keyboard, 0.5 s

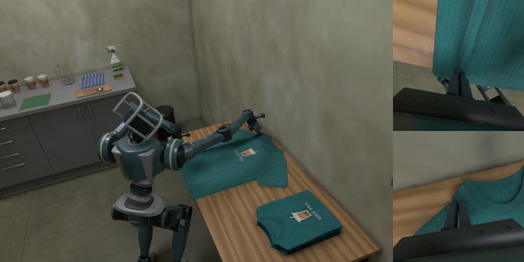R 332 1249 1749, 44 89 14, 31 -1 -95, 6. L -233 1250 1568, 1 100 0, 33 -1 -95, 4. Base. Camera 2095, -5 56 83, 100 10 0

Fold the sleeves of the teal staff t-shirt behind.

R> a1 r37 L> r38 x3
